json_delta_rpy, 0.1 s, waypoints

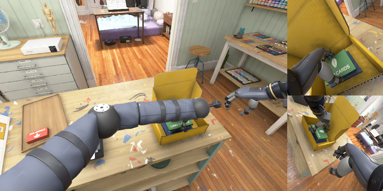R 527 -413 147, 3 4 -100, 64 76 6, 40, tips 15 19 124, 21 74 125, 4 75 125, -13 75 122, -28 77 109. L 547 -181 56, -1 0 -100, -97 -26 1, 79, tips 15 -1 125, 21 -95 125, 4 -95 125, -12 -96 121, -28 -91 108. Base. Head -1 42. Camera 134 -2 591, 74 -1 -67, -2 -100 0

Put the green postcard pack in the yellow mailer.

{"right": {"position": {"x": -0.3, "y": -0.1, "z": -0.1}, "rotation": {"roll": 0.0, "pitch": 0.0, "yaw": -0.1}, "thumb": {"thumb_x": 0.1, "thumb_y": -0.2, "thumb_z": 0.0}, "little": {"little_x": 0.1, "little_y": -0.1, "little_z": 0.0}}, "left": {"position": {"x": 0.7, "y": 0.8, "z": -23.0}, "rotation": {"roll": -0.1, "pitch": -0.4, "yaw": 0.0}, "grip": 0.67, "thumb": {"thumb_x": -0.1, "thumb_y": -30.9, "thumb_z": -2.0}, "index": {"index_x": 0.2, "index_y": 17.7, "index_z": 0.3}, "middle": {"middle_x": 0.1, "middle_y": 8.4, "middle_z": 0.0}, "ring": {"ring_x": -0.3, "ring_y": 4.5, "ring_z": -0.1}, "little": {"little_x": 0.0, "little_y": -0.2, "little_z": 0.6}}, "head": {"pan": 0.7, "tilt": -0.1}}
